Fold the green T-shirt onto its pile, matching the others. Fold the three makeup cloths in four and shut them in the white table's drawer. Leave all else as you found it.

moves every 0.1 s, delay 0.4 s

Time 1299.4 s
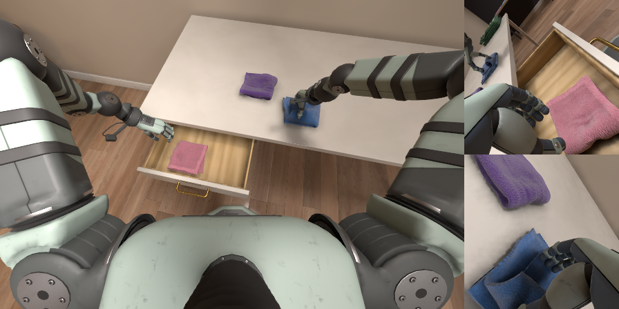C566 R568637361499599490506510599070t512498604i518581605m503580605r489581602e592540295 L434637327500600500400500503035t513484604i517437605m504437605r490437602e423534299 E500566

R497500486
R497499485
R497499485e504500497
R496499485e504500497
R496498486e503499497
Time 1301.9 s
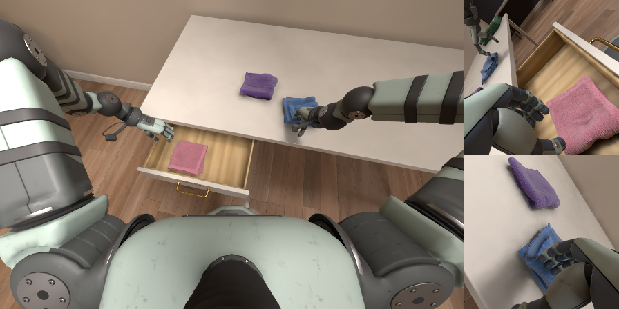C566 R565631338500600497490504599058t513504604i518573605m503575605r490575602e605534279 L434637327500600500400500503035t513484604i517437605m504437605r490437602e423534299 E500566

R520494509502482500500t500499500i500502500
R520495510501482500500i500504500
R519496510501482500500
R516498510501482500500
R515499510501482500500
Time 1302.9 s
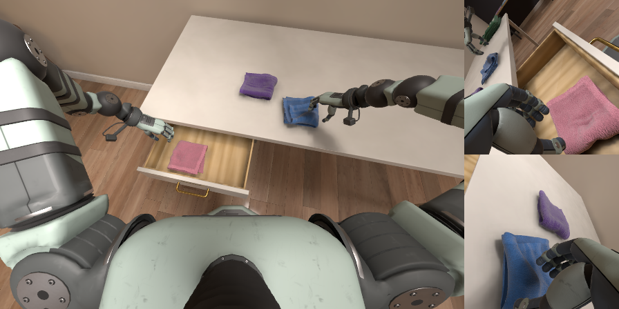C566 R583627348500600500432500573049t513508604i517570605m503571605r490571602e613542273 L434637327500600500400500503035t513484604i517437605m504437605r490437602e423534299 E500566

R511505511501483502500
R511506510501483502500
R509505508501486501500
R505503505501490500500
R502501502500495500500
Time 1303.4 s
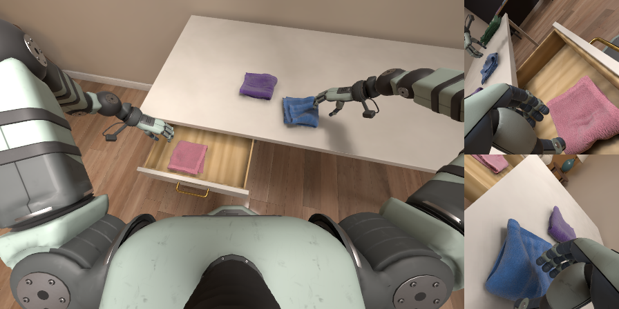C566 R590629354497600501411497545049t513508604i517570605m503571605r490571602e608548283 L434637327500600500400500503035t513484604i517437605m504437605r490437602e423534299 E500566

hold
R499499498500500500500
hold
Rt500502500i500498500m500498500r500498500
R497498498500504500500i500499500m500499500r500496500
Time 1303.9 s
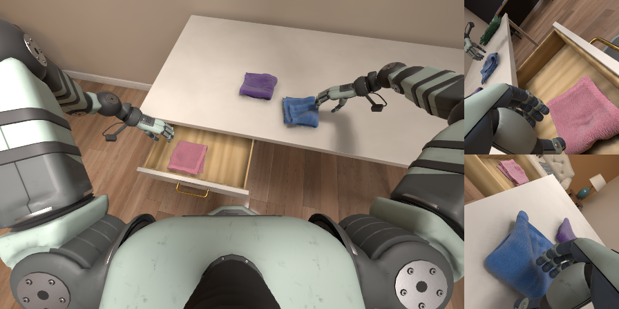C566 R593631358495600501404495527049t513508604i517570605m503571605r490571602e605554289 L434637327500600500400500503035t513484604i517437605m504437605r490437602e423534299 E500566

R494497495500508500500t501510500i500495500m500498500
R492496492500512500500t500501500i500499500r500499500
R490495490500516500500t500504500i500497500m500498500r500499500
R489495490500518500500t499498500i500499500m500498500
R489496490500517500500m500498500
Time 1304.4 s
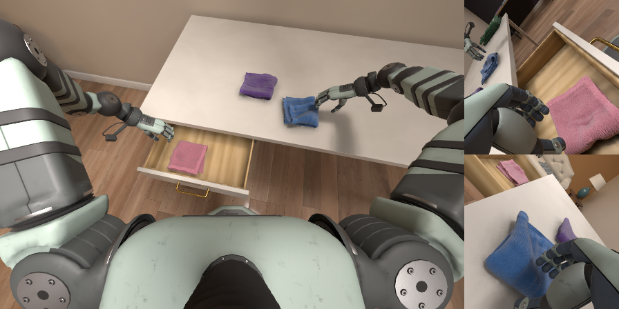C566 R592631357495600501405495531047t513510604i517569605m503570605r490568602e606552287 L434637327500600500400500503035t513484604i517437605m504437605r490437602e423534299 E500566

R489497491500517500500e511496482
R489497491500518500500t500499500
R489497492500517500500
R489498492500517500500
R490498493500517500500
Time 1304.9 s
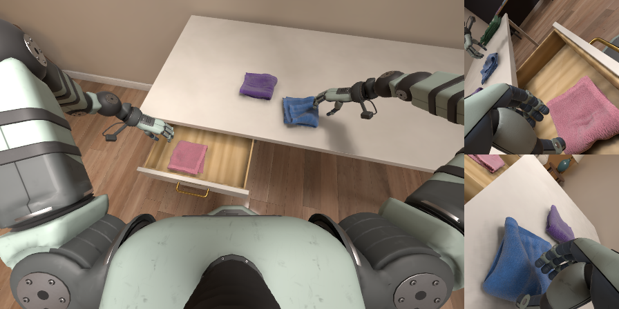C566 R587630353495600503419495558041t512513604i517566605m503567605r490567602e612546277 L434637327500600500400500503035t513484604i517437605m504437605r490437602e423534299 E500566

R490499493500518500500
R489499492501517500500
R488500492501517500500
R488501492500518500500
R488501493500517500500
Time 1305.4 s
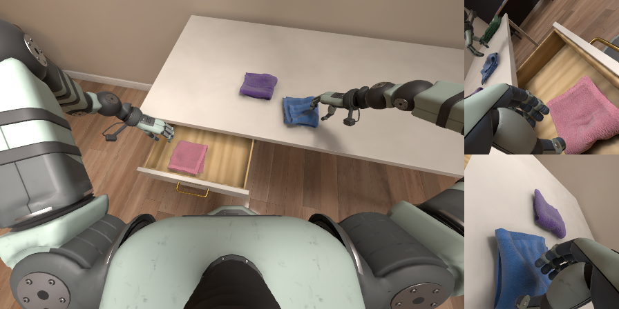C566 R582629349497600504442495581042t512512604i517566605m503567605r490567602e616545270 L434637327500600500400500503035t513484604i517437605m504437605r490437602e423534299 E500566

R488502493501517500500
R489503493500517500500
R490503494500517500500
R491504496501517500500
R493507498501518500500
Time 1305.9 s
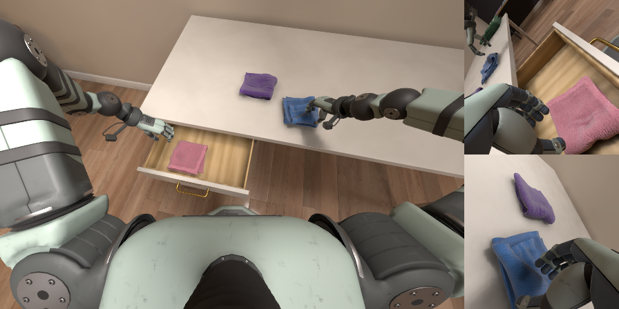C566 R576630346498600506472494596042t512512604i517566605m503567605r490567602e615543270 L434637327500600500400500503035t513484604i517437605m504437605r490437602e423534299 E500566

R494510500501517500500
R496513505501513500500
R499514508501508500500e488509519
R501508505501504500500
R501502501
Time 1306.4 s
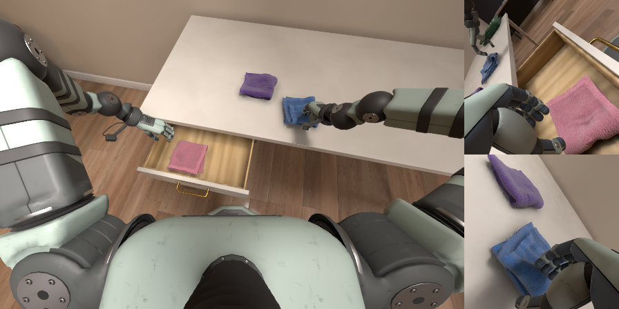C566 R571633344501600507505493600042t512512604i517566605m503567605r490567602e607540280 L434637327500600500400500503035t513484604i517437605m504437605r490437602e423534299 E500566

hold
hold
R500501500
R500504502
R501506504
